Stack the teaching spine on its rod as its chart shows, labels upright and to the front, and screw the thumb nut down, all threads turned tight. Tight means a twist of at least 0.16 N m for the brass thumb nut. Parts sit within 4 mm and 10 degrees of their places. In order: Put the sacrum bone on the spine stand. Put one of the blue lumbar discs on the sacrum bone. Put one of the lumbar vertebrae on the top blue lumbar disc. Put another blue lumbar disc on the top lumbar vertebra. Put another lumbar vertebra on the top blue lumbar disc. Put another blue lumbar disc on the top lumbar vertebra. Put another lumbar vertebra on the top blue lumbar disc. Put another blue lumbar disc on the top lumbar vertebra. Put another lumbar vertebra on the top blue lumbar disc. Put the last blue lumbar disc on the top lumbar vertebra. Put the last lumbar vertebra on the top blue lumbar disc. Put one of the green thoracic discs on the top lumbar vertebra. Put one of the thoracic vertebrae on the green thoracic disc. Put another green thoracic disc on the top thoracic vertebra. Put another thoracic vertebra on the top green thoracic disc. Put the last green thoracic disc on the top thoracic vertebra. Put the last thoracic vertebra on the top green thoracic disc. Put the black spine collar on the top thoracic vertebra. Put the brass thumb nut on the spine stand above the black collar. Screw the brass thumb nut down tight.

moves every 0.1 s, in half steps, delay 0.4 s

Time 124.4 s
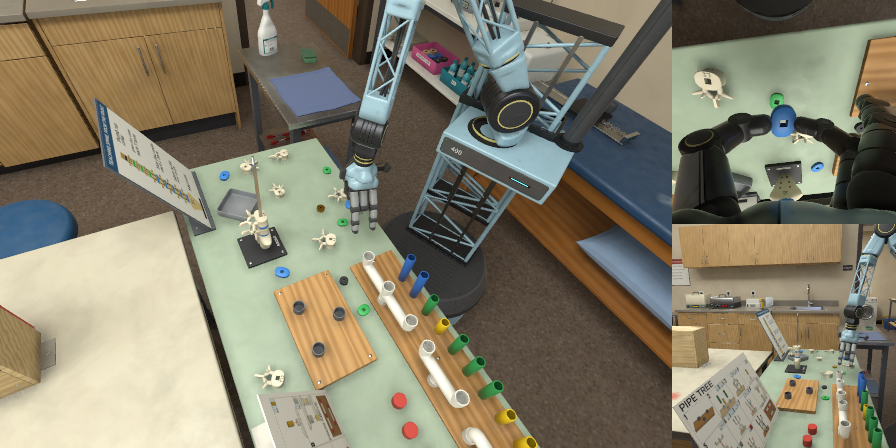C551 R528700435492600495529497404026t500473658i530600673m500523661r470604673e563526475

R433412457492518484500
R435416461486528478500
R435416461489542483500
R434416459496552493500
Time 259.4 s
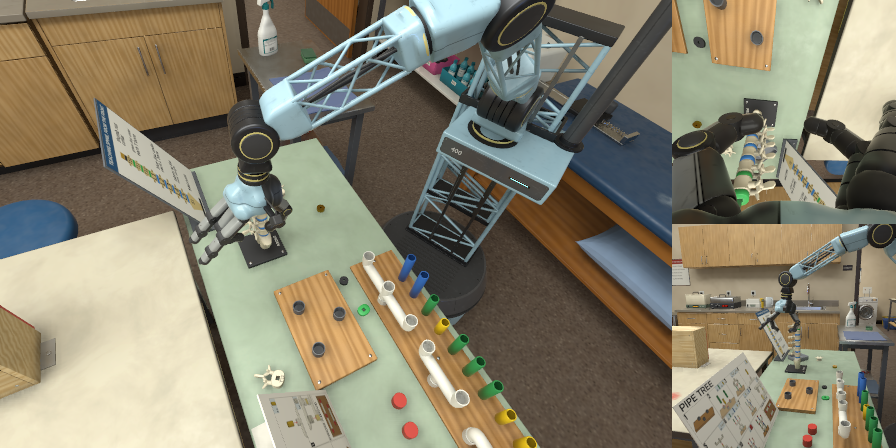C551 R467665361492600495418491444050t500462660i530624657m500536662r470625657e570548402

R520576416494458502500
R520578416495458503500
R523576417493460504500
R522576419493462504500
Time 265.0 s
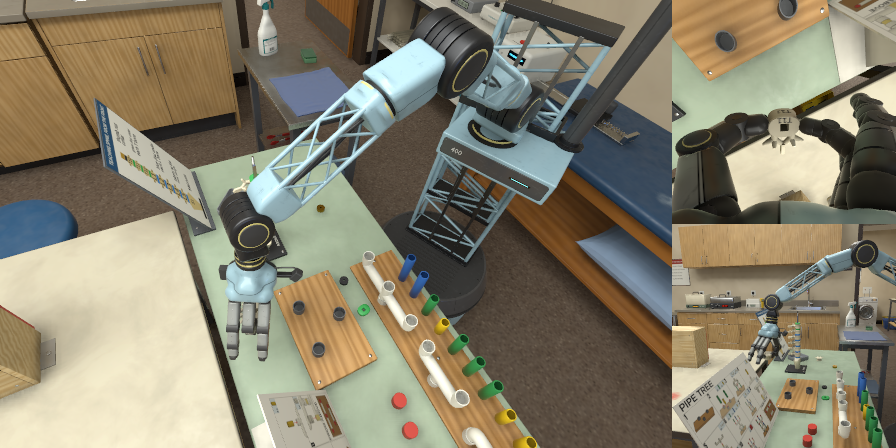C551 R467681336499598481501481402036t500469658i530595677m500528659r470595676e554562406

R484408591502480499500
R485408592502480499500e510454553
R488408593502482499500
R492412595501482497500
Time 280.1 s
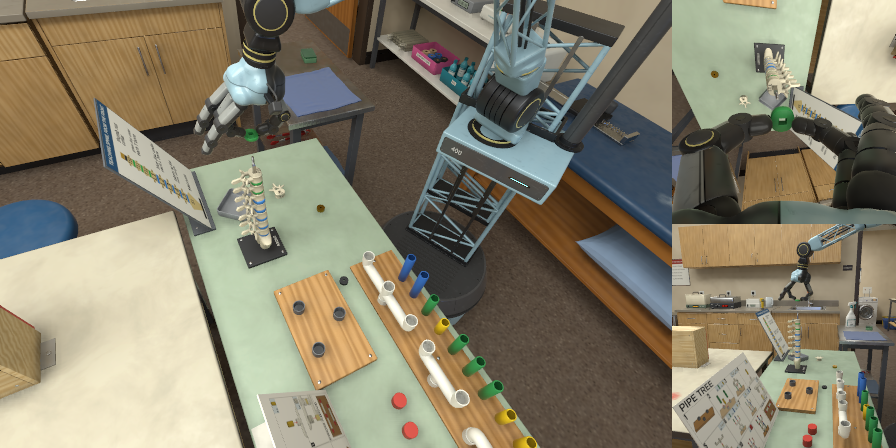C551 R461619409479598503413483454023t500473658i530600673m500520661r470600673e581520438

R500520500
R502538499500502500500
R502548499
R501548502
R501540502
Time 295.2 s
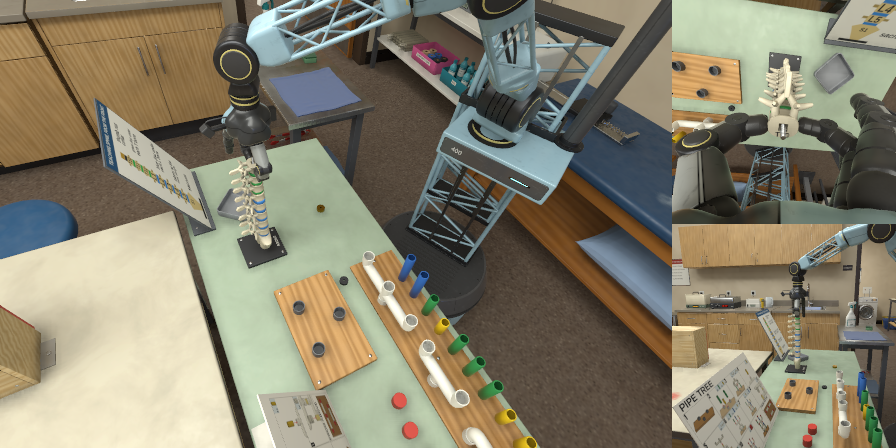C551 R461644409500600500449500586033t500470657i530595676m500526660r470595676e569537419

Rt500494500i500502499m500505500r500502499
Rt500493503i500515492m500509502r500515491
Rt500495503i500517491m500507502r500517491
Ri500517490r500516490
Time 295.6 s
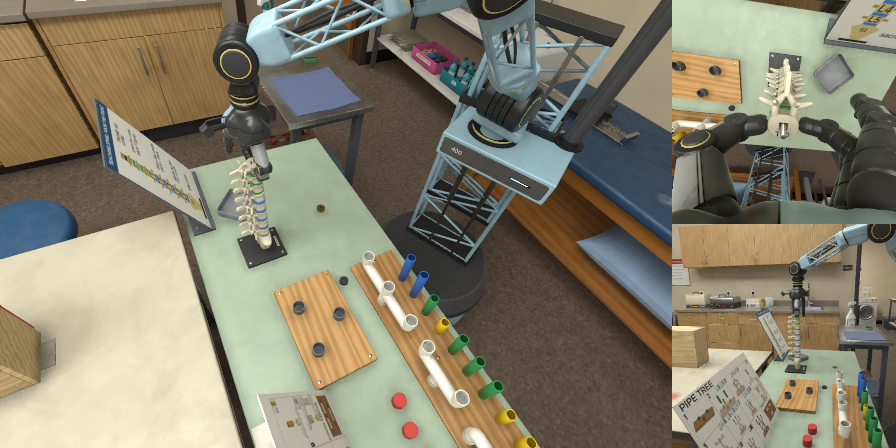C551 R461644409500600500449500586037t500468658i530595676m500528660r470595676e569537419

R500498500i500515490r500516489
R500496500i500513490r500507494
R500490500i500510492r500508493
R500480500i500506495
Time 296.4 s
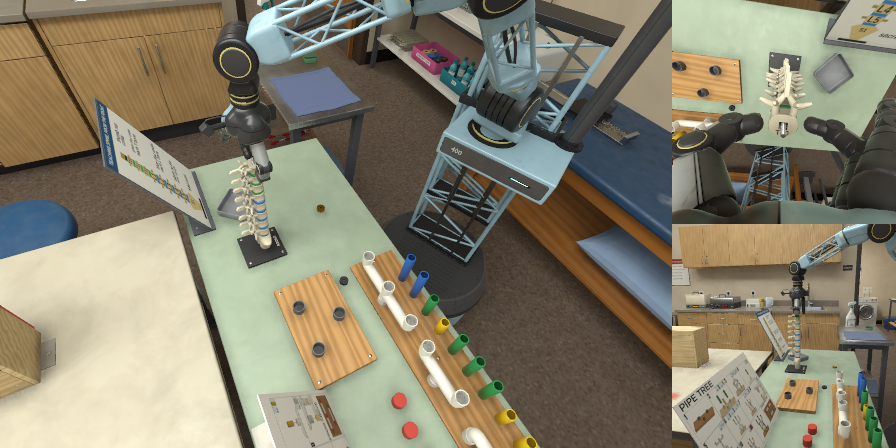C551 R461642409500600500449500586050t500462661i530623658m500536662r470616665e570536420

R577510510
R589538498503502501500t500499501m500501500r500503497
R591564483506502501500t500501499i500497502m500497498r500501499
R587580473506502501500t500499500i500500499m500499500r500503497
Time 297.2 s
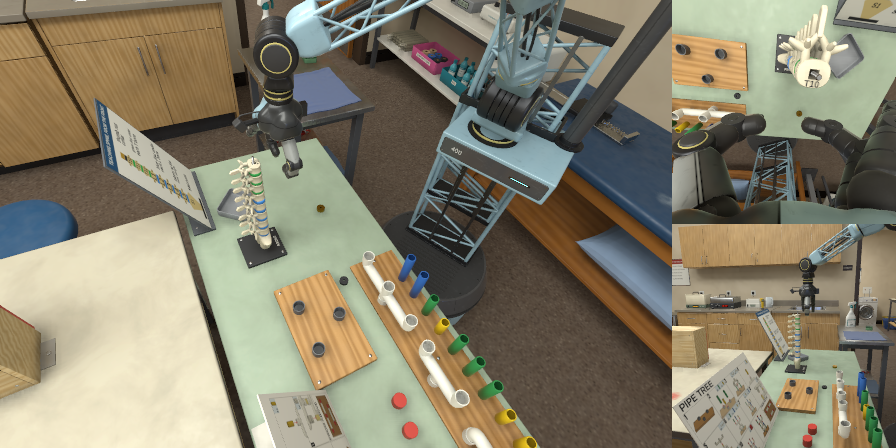C551 R483645409499600502450498587043t500465658i530623658m500531660r470620661e587525420

R566600458505502504500r500502498
R563602458505504504500
R561604454504504502500
R558604456504502502500r500502498
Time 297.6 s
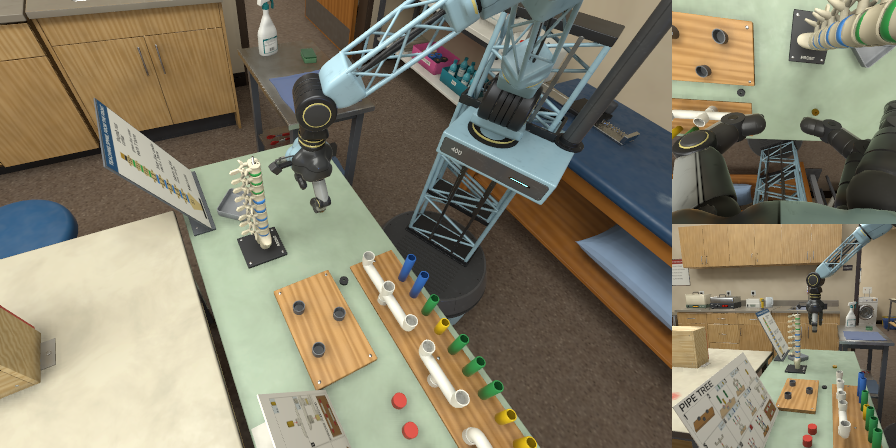C551 R499666400497600505452494587041t500466658i530625656m500531660r470624658e591528412

R551598461
R545588462501502502500
R537576469501502502500
R533568474501500502500
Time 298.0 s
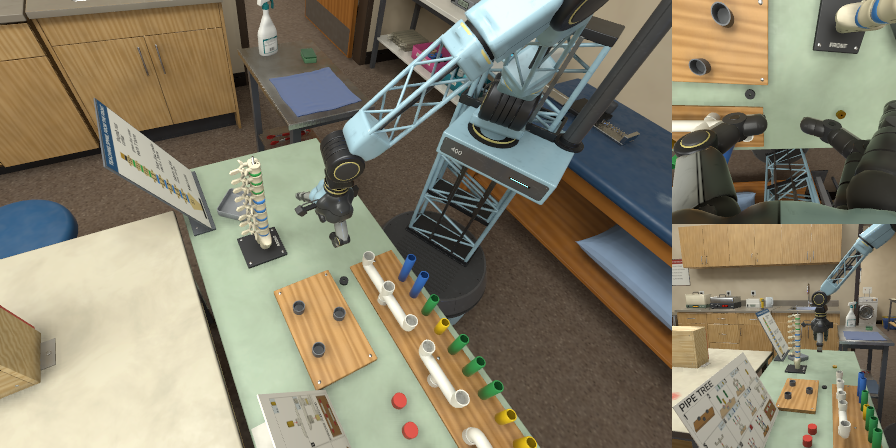C551 R514692390495599510454489588040t500467658i530625657m500531660r470623659e592537398

R525558479501500502500
R516548485
R511532491
R505514497
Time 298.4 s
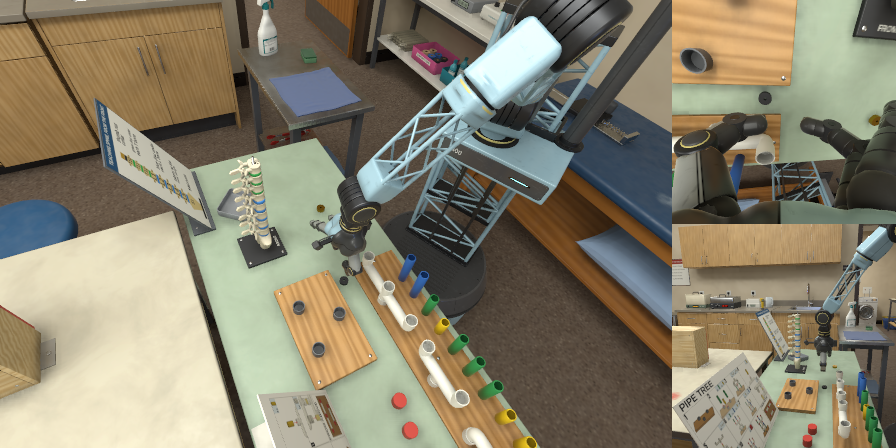C551 R522708384495599512455487589040t500467658i530625657m500531660r470623659e592547388

hold
hold
R499516498
R499534498
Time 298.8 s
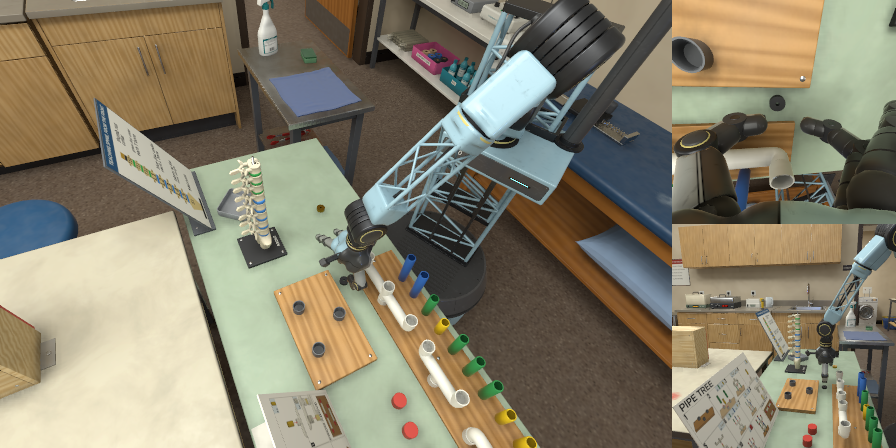C551 R525717381494599512455486588040t500467658i530625657m500531660r470623659e591552384

R499544498
R499540498
R500534500
R500526500
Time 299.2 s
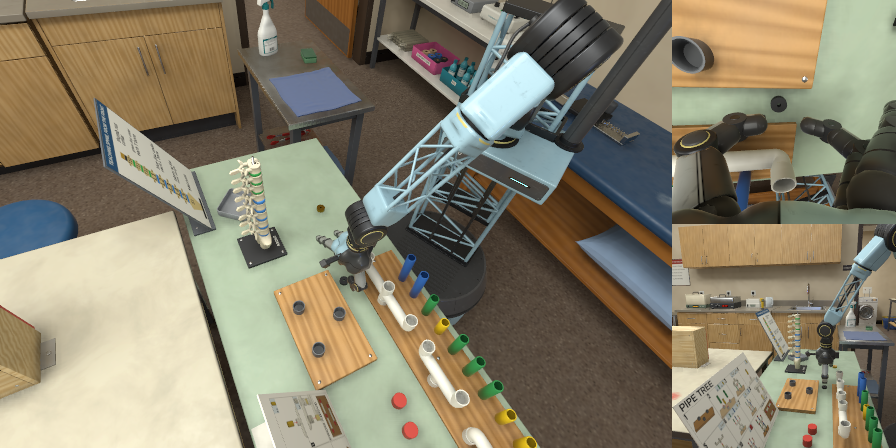C551 R525719380494599512455487588040t500467658i530625657m500531660r470623659e589555383

R501518502
R501514502t500502500m500498500r500502498
R500508500t500505500m500495500
R500504500m500495500
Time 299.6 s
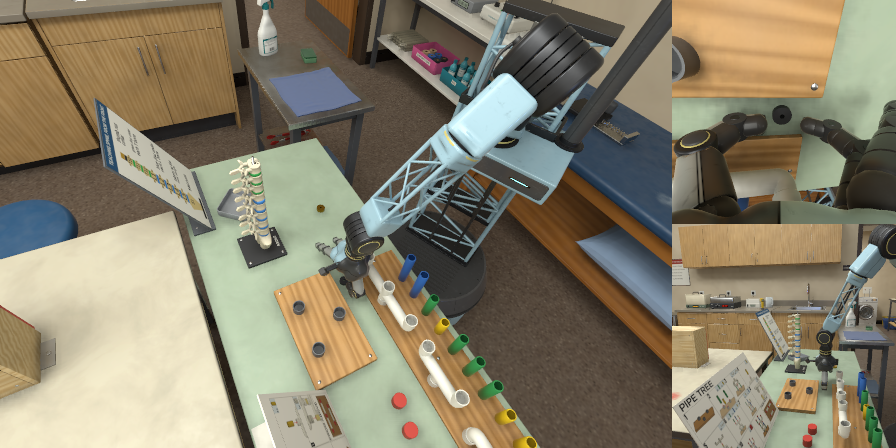C551 R525727380494599512455486588040t500467658i530625657m500531660r470623659e586560381

Rm500495500
R499504503t500503501m500495500
Rm500495500
Rt500502501m500495500
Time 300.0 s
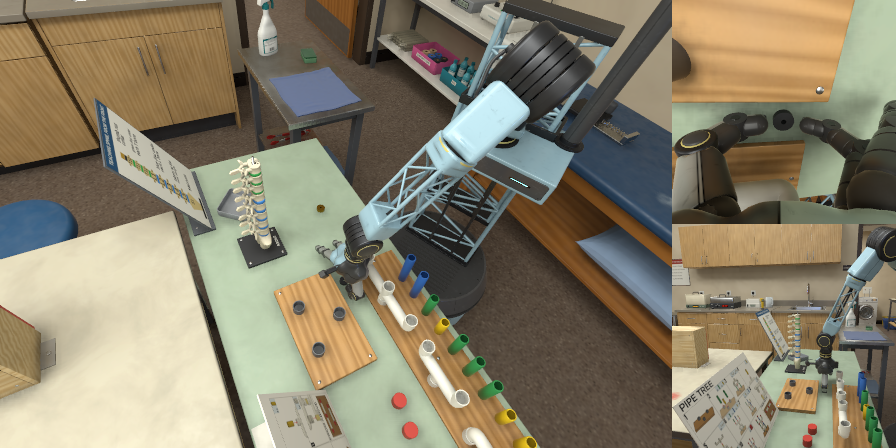C551 R525730380494599512455487588035t500469657i530625657m500528660r470622659e585561381

Rt500503501m500495500
Rt500503501m500495500
Rt500504500m500495500
Rt500499500m500499499
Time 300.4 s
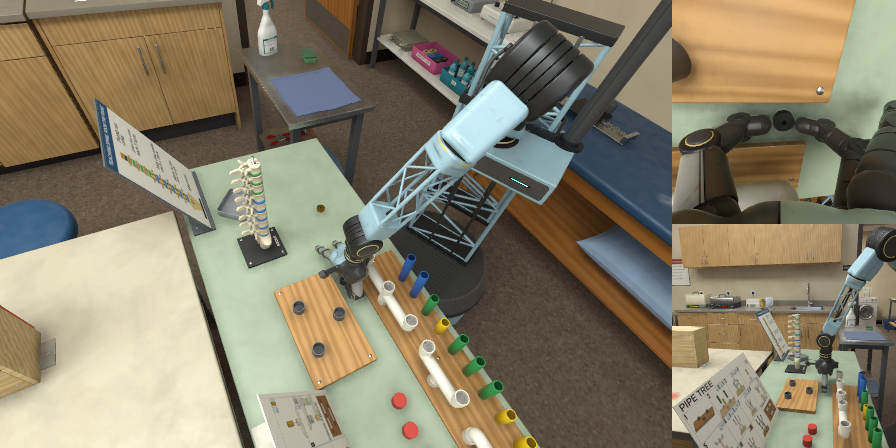C551 R525730380494599511455487588026t500473657i530625657m500522660r470622660e584561381

Rt500501499i500496504m500496497r500501499
Ri500493506m500495497r500496503
Rt500503500i500493506m500494498r500494505
Rt500503500i500492506m500495499r500493505
R500502500i500492506m500496499r500496503
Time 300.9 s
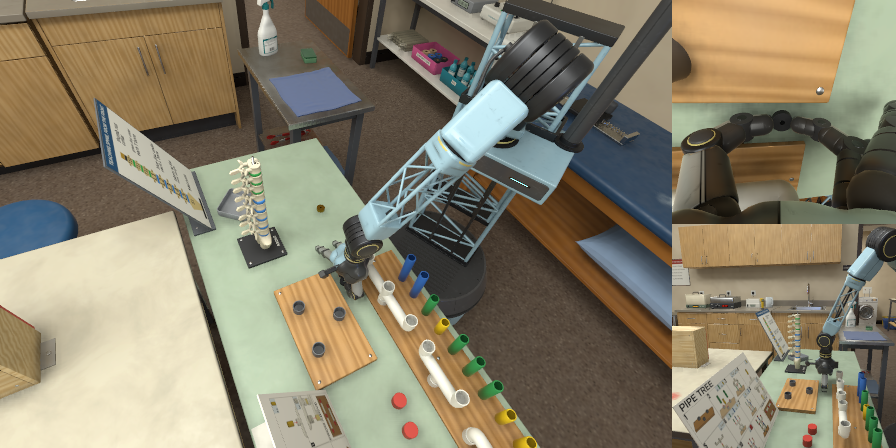C551 R525730380494599511455487588021t500474658i530625657m500519661r470622660e584561381

R500496500t500503499i500492506
R500488500i500492505r500501499
R500480500t500504499i500492505m500495498
R500470500
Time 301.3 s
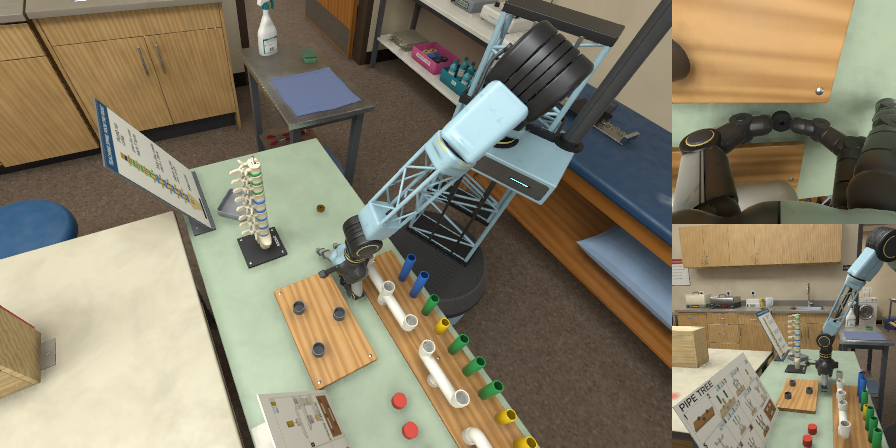C551 R525730380494599512455487588020t500474657i530617664m500518660r470612667e585561381

R498454501i500494504r500503498
R497436499500498500500
R493420497500490500500
R488410496499478498500
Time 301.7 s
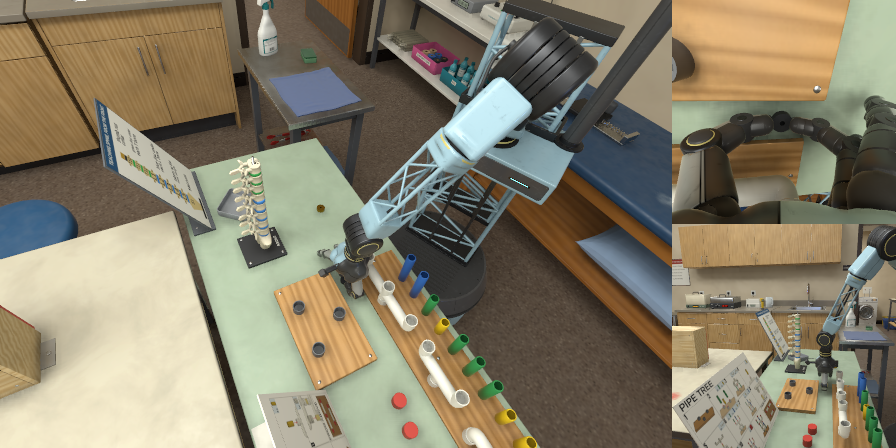C551 R525727380494599512455487588019t500475658i530607670m500517660r470608671e587558382

R482400495499466498500i500500499m500494498
R475394494501458497500
R470390493501452497500
R463388495499446498500i500498501
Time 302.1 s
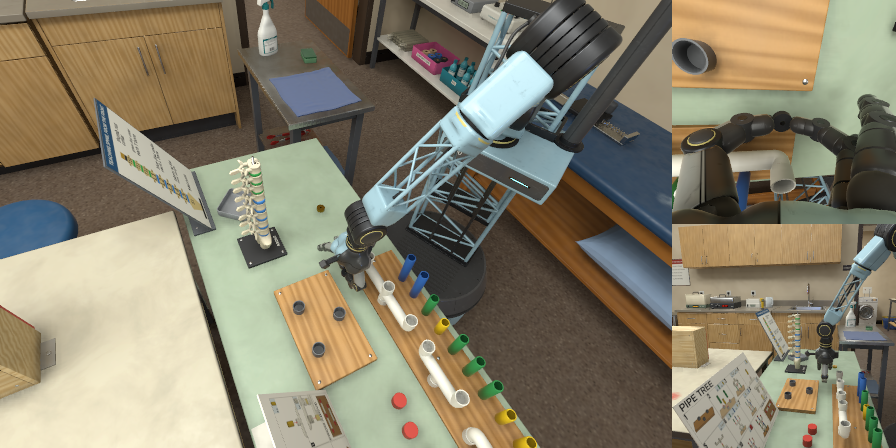C551 R524712380493599511450487586019t500475658i530602673m500518660r470609669e593547388

R459388495500444500500
R457392496500444500500
R455396496500444500500
R449394502501448502500
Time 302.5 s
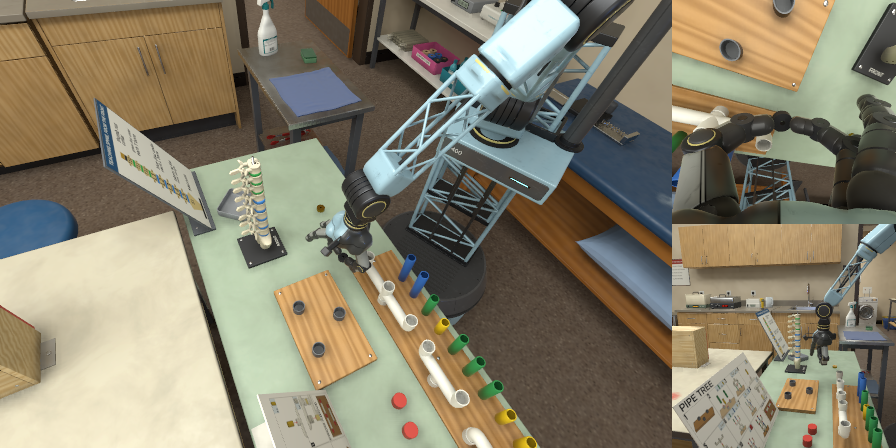C551 R517685378491599507421489560018t500475658i530602673m500517661r470610669e596532402

R446396504501454502500
R444402505501460502500
R438406511501472502500
R432404517500484500500
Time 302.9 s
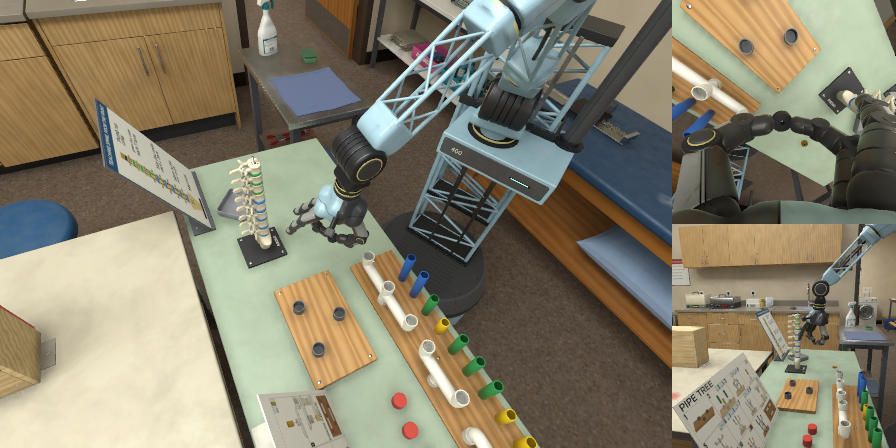C551 R508665378488599503404488527018t500475658i530600674m500517661r470610669e597522417

R425404524500494500500
R418410535
R415422549
R417436560
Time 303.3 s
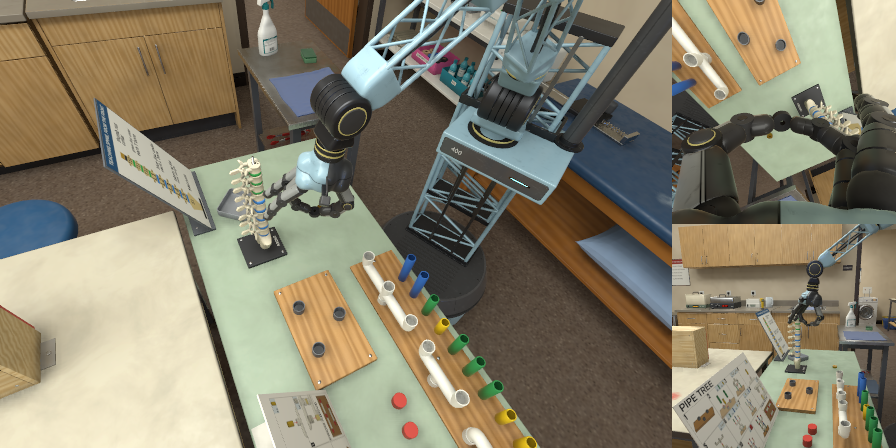C551 R496643380487599500401487501018t500475658i530600674m500517661r470610669e594519426

R423456565
R434474568
R446488565
R458496557e477508508
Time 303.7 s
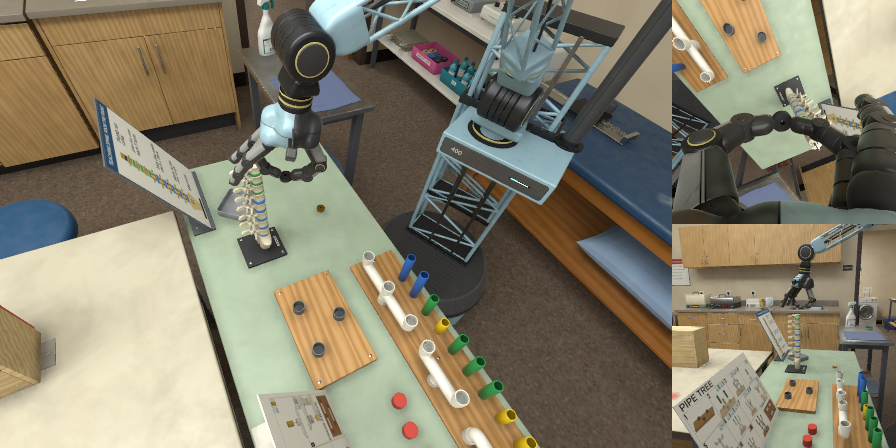C551 R476623390487599500401487500018t500475658i530600674m500517661r470610669e588520430

R469500548
R479504537
R488502519
R496500505
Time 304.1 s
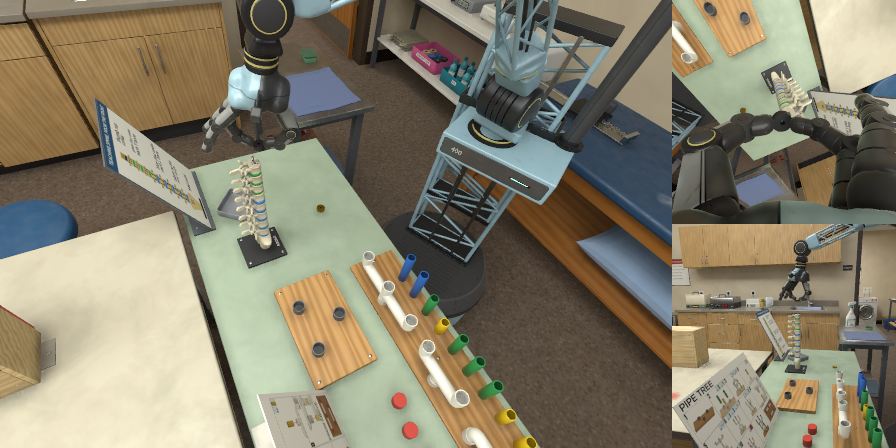C551 R464619404487599500401487500018t500475658i530600674m500517661r470610669e581522433

hold
hold
hold
R502516499500500504500
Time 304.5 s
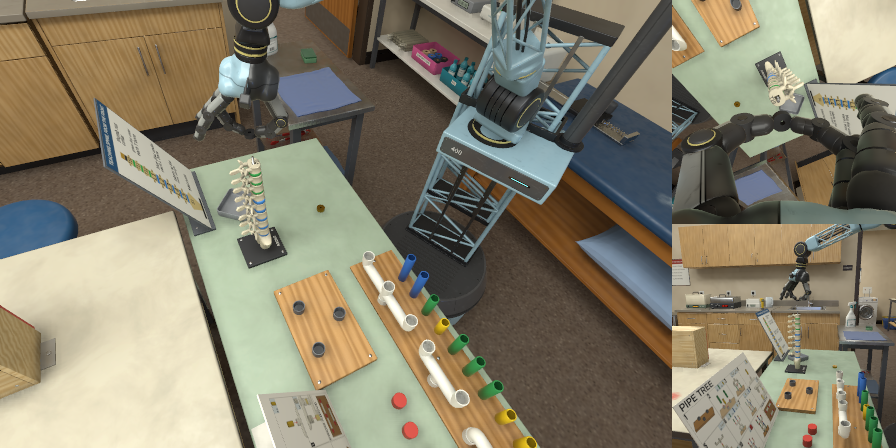C551 R461619409487599500401487500018t500475658i530600674m500517661r470610669e579523434

R503530498500500507500
R503540498500500507500
R502542499
R500538500499500503500
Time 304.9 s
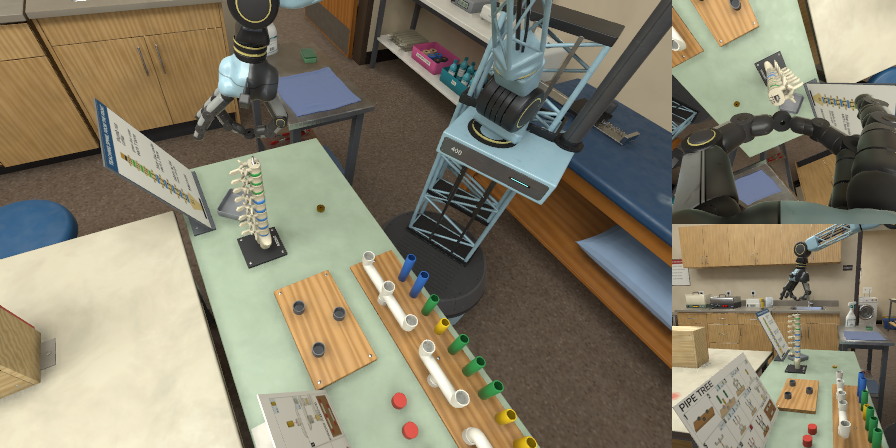C551 R461619409486599500401486500018t500475658i530600674m500517661r470610669e579523434

R500532500
R500524500
R500520500
R501514502
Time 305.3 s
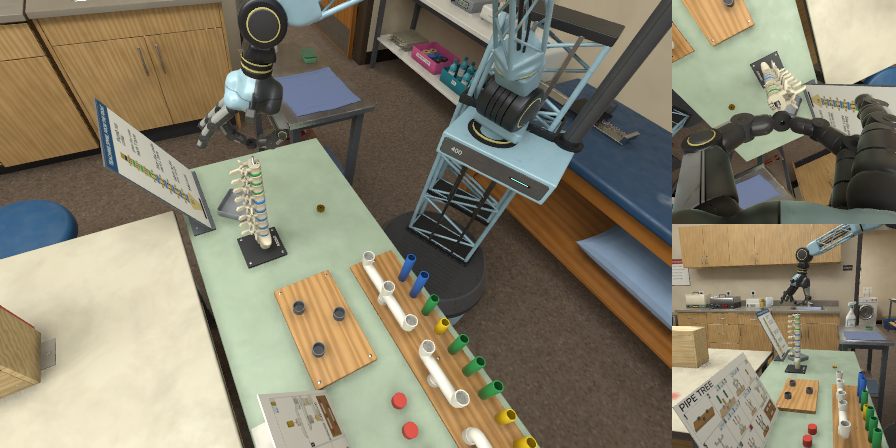C551 R461629409482598500402482500018t500475658i530600674m500517661r470610669e579523433

R501508502
R499506503
R499506503
R499506503
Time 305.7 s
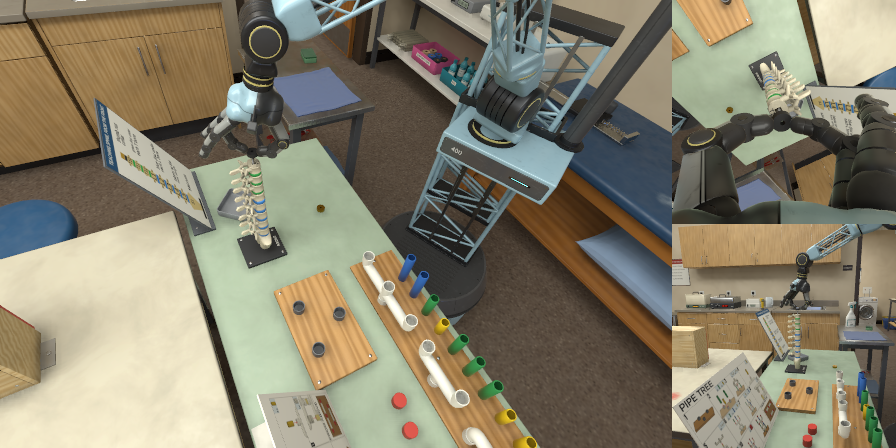C551 R461634409482598500402482500018t500475658i530600674m500517661r470610669e578524432

R499508503
R498510501
hold
R500510500
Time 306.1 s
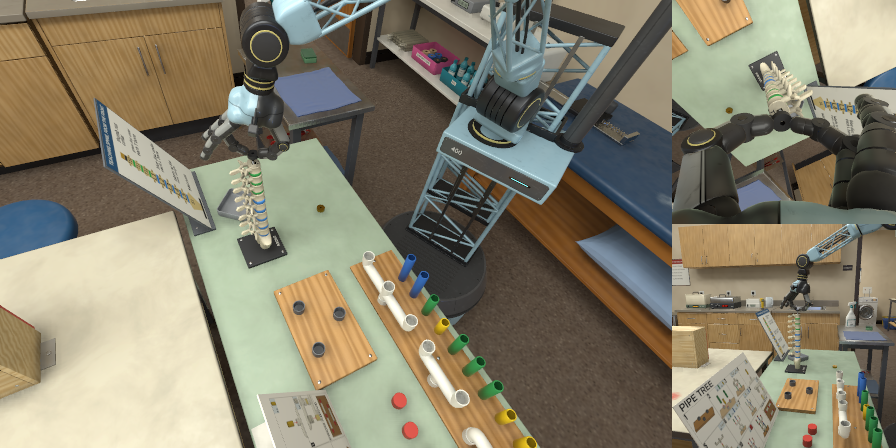C551 R461634409482598500402482500018t500475658i530600674m500517660r470610669e578524432

hold
hold
R500502500
R500494500
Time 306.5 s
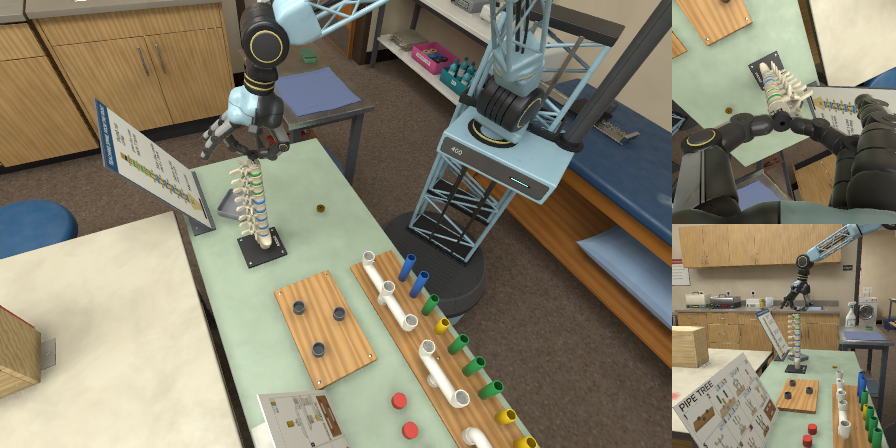C551 R461635409481598500402481500019t500475658i530600674m500518660r470610669e578524432

R500494500
R500494500
R500498500
R500502500
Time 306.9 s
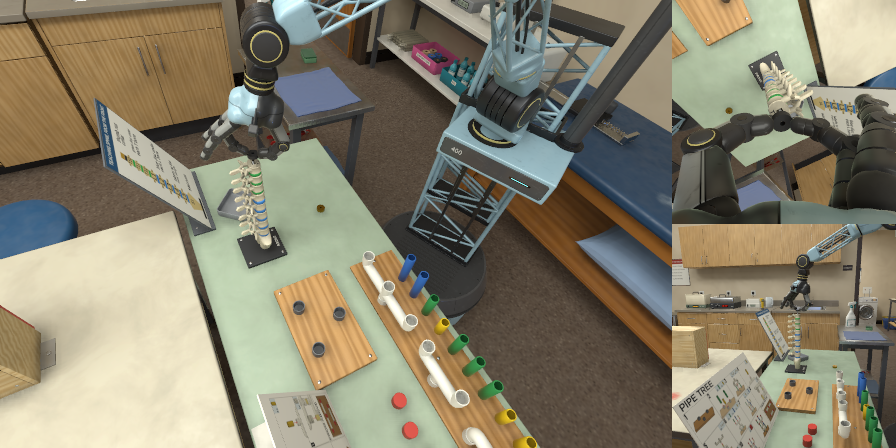C551 R461634409482598500402482500018t500475658i530600674m500517660r470610669e578524432

R500506500
R500506500
R500506500
R500508500
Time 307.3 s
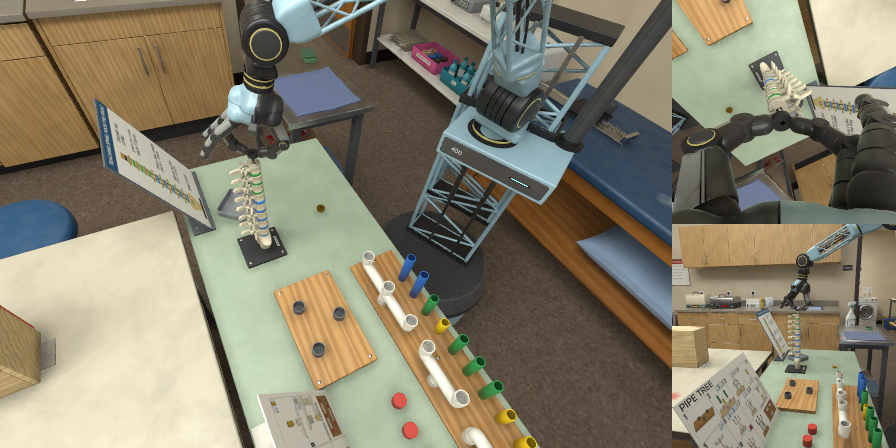C551 R461634409482598500402482500018t500475658i530600674m500517661r470610669e578524432

hold
hold
R500500500
R500496500
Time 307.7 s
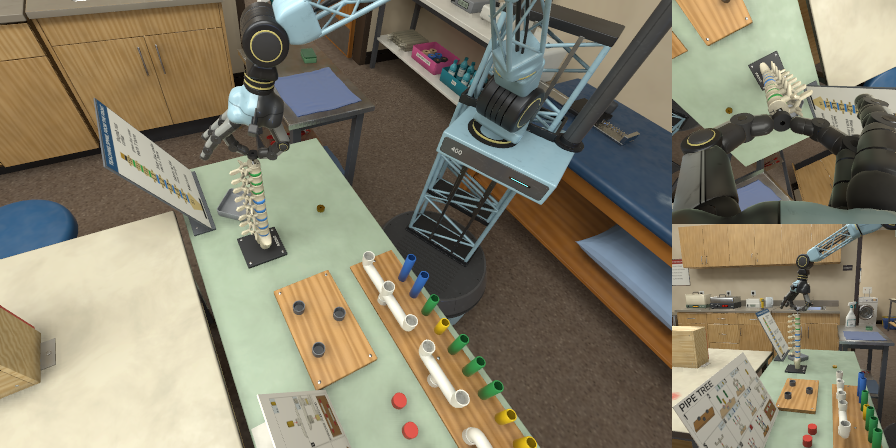C551 R461635409482598500402482500019t500475658i530600674m500517660r470610669e578524432

R501494497
hold
R501500497
R499504498
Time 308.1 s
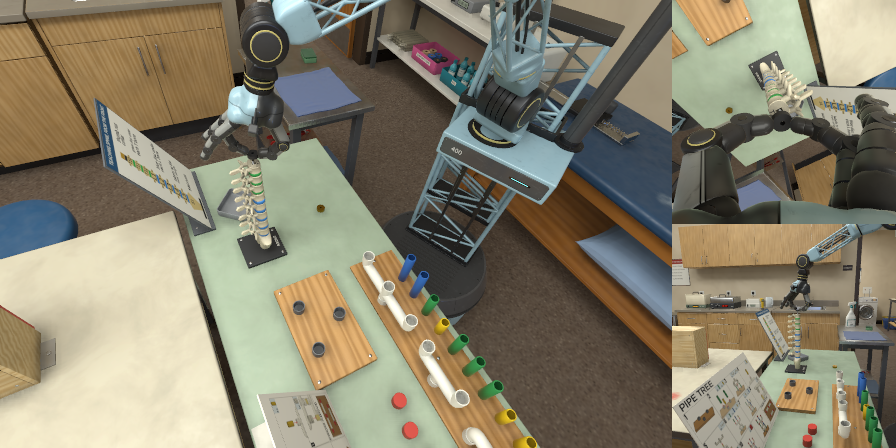C551 R461634409482598500402482500018t500475658i530600674m500517661r470610669e578524432

R500504500
R500504500
R500506500
R500508500
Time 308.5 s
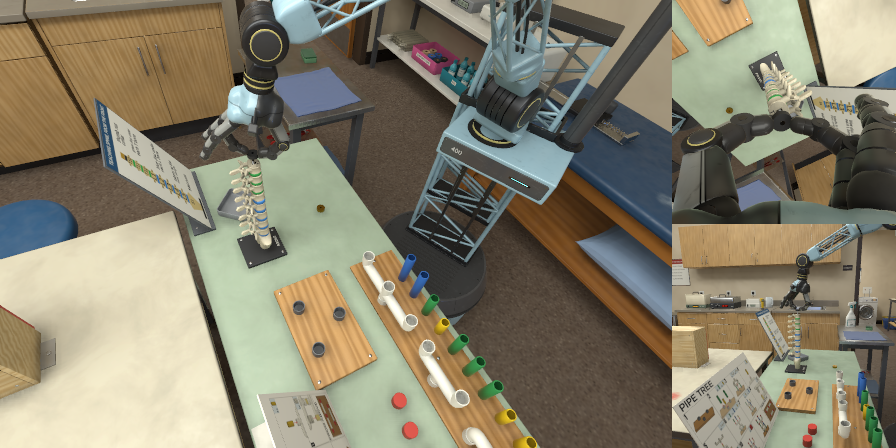C551 R461634409482598500402482500018t500475658i530600674m500517661r470610669e578524432

hold
hold
hold
R500506500
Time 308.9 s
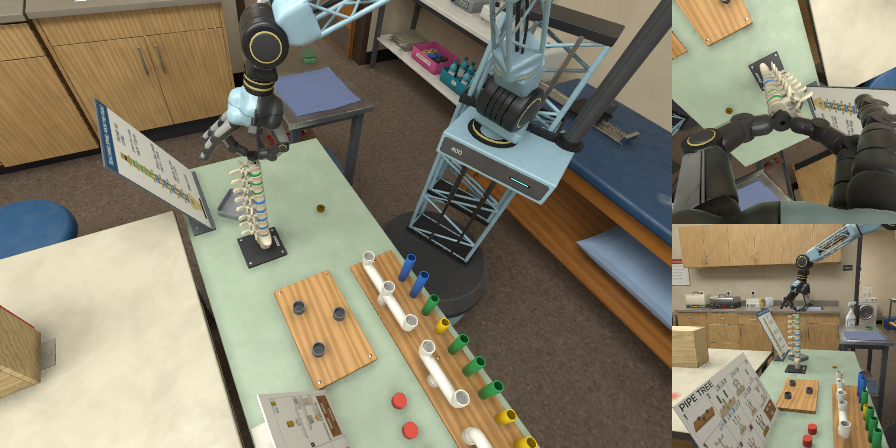C551 R461635409482598500402482500018t500475658i530600674m500517661r470610669e578524432

R500512500
R500514500
R500514500
R500512500
R500508500
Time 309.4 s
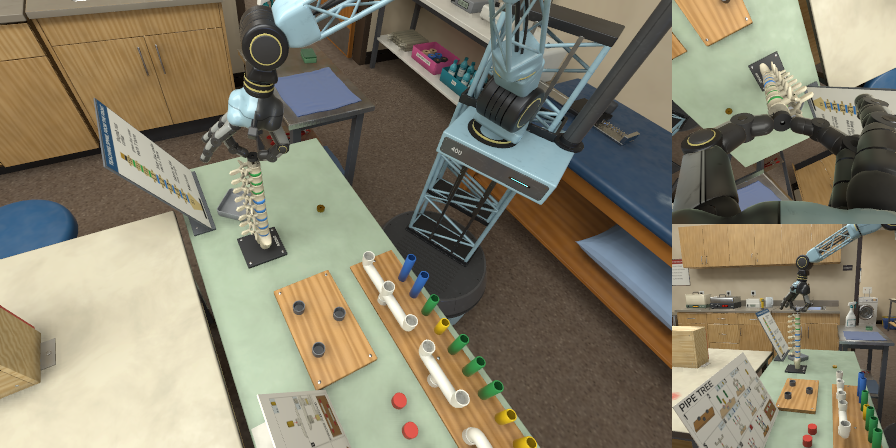C551 R461636409482598500402482500018t500476658i530600674m500517661r470610669e577525432

hold
hold
Rt500502499m500496498
Rt500501499m500498499r500501500
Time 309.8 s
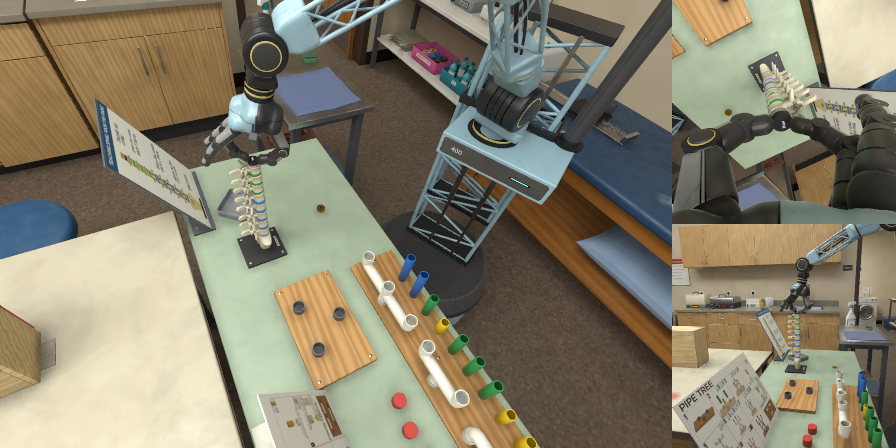C551 R461639409482598500402482500018t500476658i530600674m500517661r470610669e576525431

Rt500499500m500501500
hold
Rt500498500m500502500r500500501
Rr500500501
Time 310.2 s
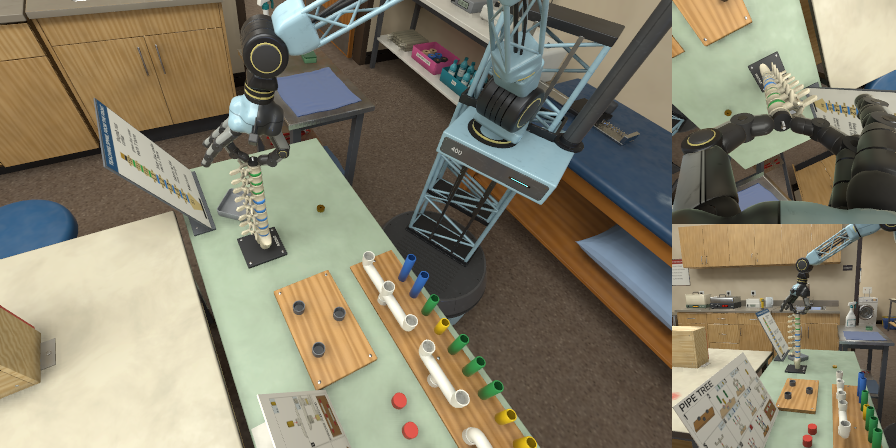C551 R461639409482598500402482500018t500475658i530600674m500517661r470610669e576525431

Rt500496500i500503498m500504500r500501500
Rt500494500i500514492m500508499r500508494
R500498500t500491500i500518488m500511499r500510492
R500494500i500518488m500510499r500510492
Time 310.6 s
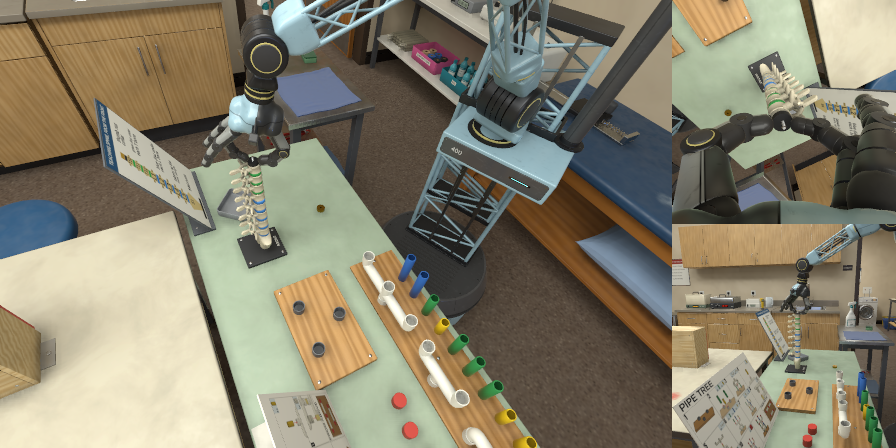C551 R461639409482598500402482500022t500474658i530600674m500519661r470609669e576525431

R500488500t500495501i500513490r500509493
R503480501t500499500m500503500r500509492
R502468499i500505496r500505495
R500454500t500501500
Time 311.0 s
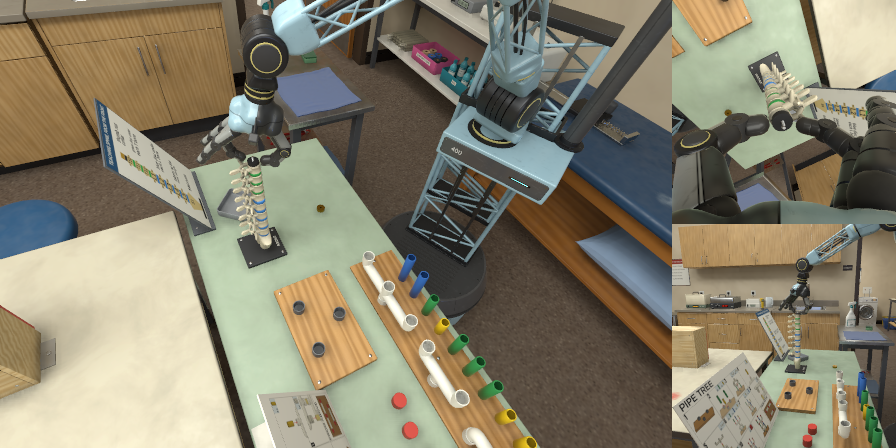C551 R461638409482598500402482500040t500466657i530618662m500530660r470618663e576525431

R516454506500496500500r500501499
R547470515502492499500t500501500
R574486524503484498500t500501500
R584492532506474498500
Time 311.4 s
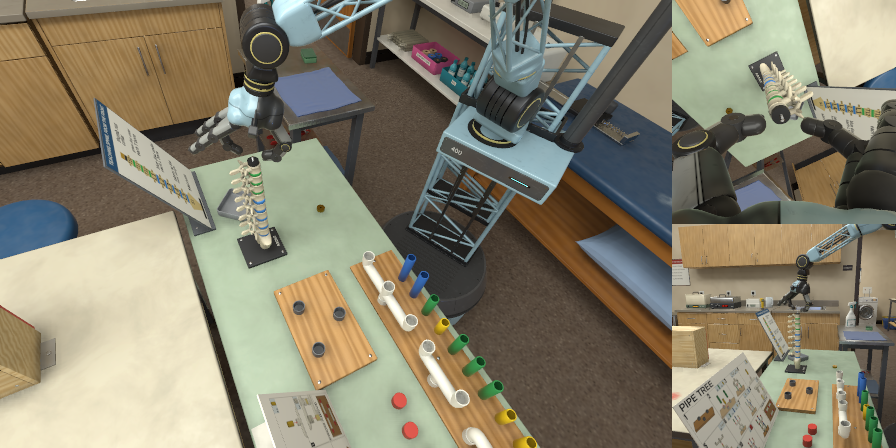C551 R461631409481598500402481500042t500466657i530625657m500531660r470624657e579524433

R590496540508464497500
R595504549508454495500
R589518555510448494500
R581532560510444494500
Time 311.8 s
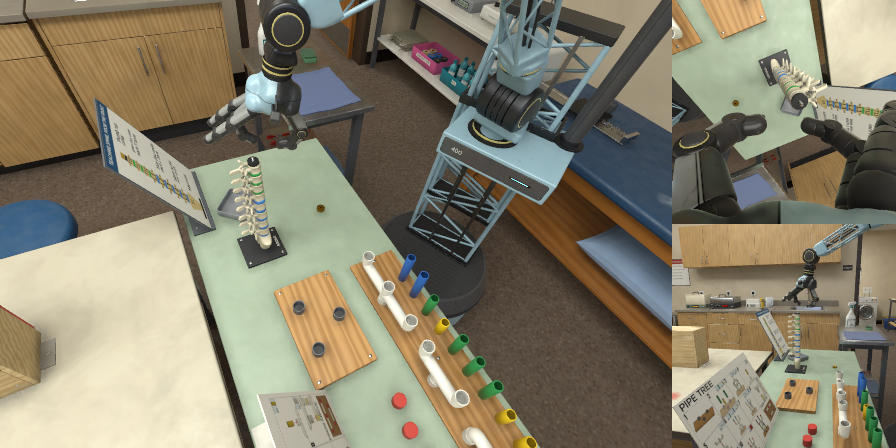C551 R477628415482598500403482484041t500467658i530625657m500531660r470625657e590515440

R567548561510442494500
R553560561509442492500
R538572556509440492500
R528580551507440493500
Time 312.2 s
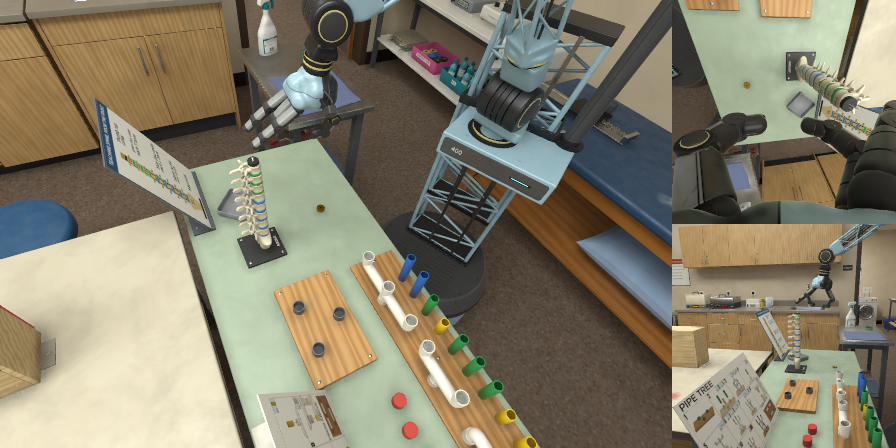C551 R494632425485599500414487450041t500467658i530625657m500531660r470625657e602508451

R520584546506440494500
R512586542506438494500
R506592536506438494500
R506596532504438495500
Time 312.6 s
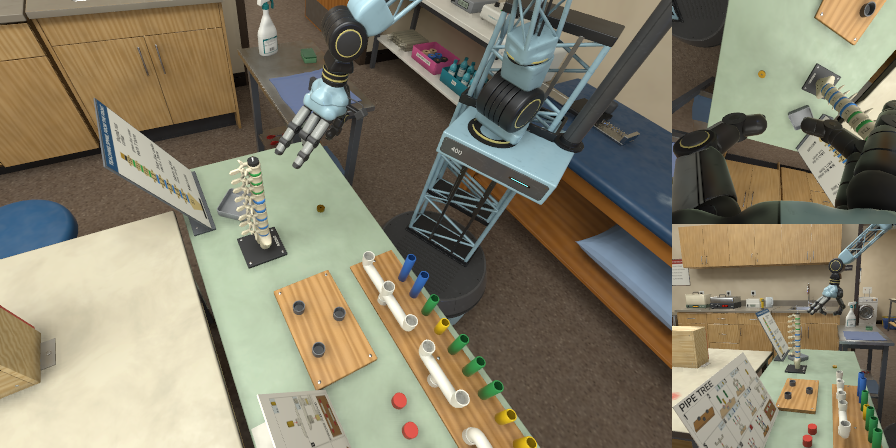C551 R504647437490599500445494417041t500467658i530625657m500531660r470625657e600508456

R504598528504438495500
R502600525502440496500
R498604520502442496500
R496604517502446496500
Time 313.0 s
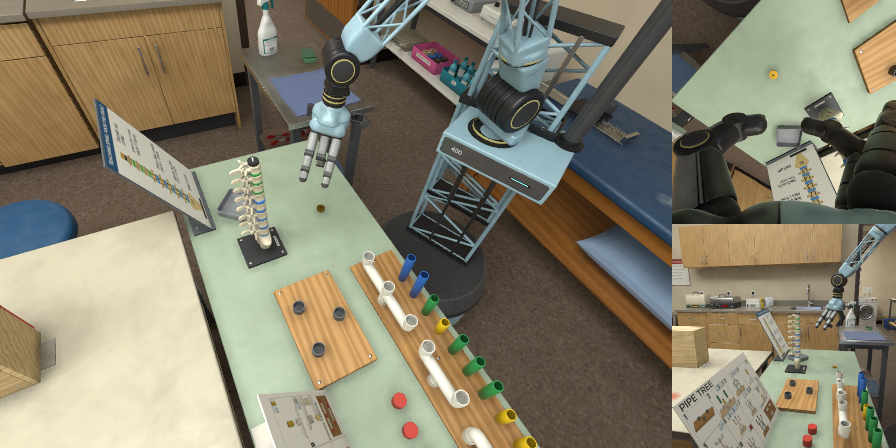C551 R506667445494600500489499401041t500467658i530625657m500531660r470625657e587513456

R499600513501452497500
R499592510500460500500e427552508
R499582506500468500500e437550502
R499572503500474500500e444548502
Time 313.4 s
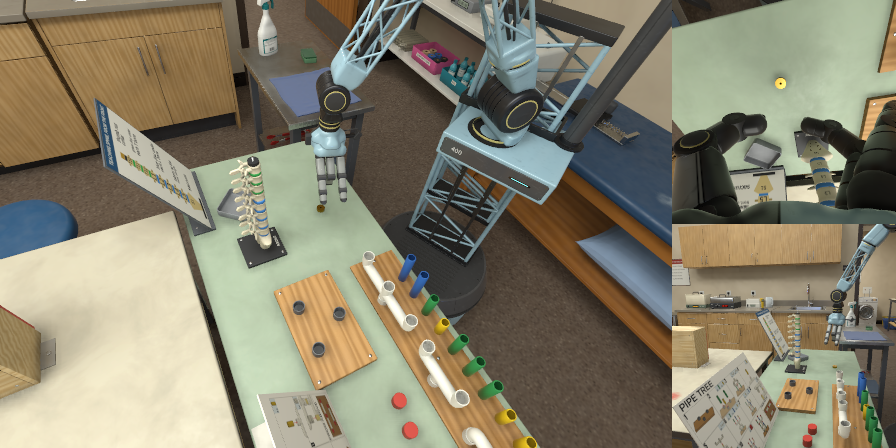C551 R506692450499600500538501407041t500467658i530625657m500531660r470625657e568523459

R501562502500484500500
R501552502500492500500
R500536500
R500516500
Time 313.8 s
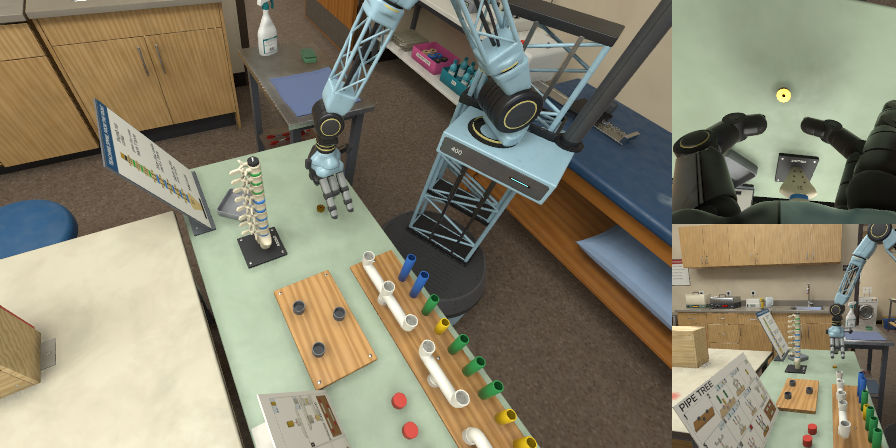C551 R505708451500600500557501418041t500467658i530625657m500531660r470625657e553534461

hold
hold
hold
R501502502500494500500
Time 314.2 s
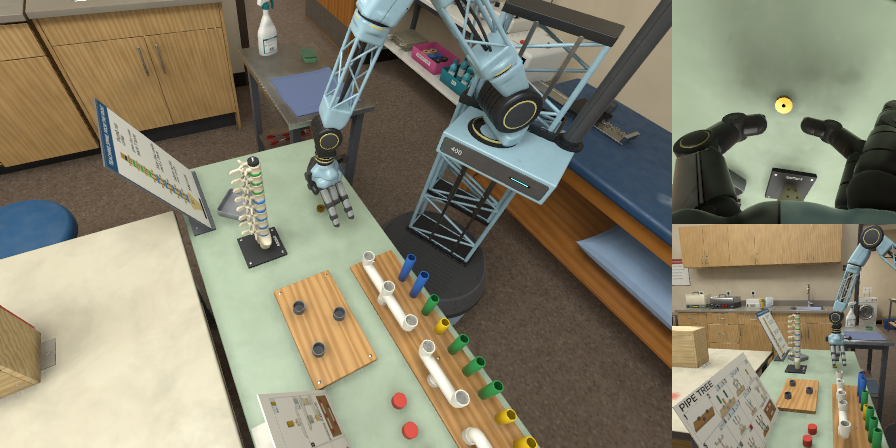C551 R505716452500600501560500420041t500467658i530625657m500531660r470625657e547540460

R501506502500486500500
R500512500500484500500
R500516500500484500500
R502522499500488500500
